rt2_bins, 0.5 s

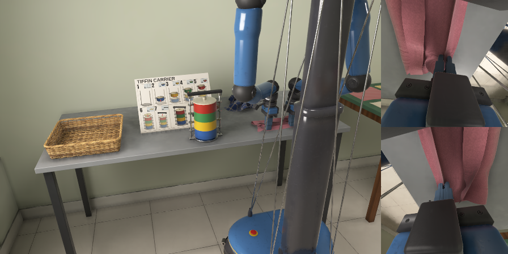R 272 -129 13, -1 0 -100, 100 -1 -1, 3. L 271 9 14, 0 1 -100, -100 1 0, 8. Base. Camera -1108 702 715, 89 -17 -42, -21 -98 -4

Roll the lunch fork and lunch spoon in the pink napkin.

0 129 128 133 128 128 128 241 128 128 133 127 128 128 238 128 128 128
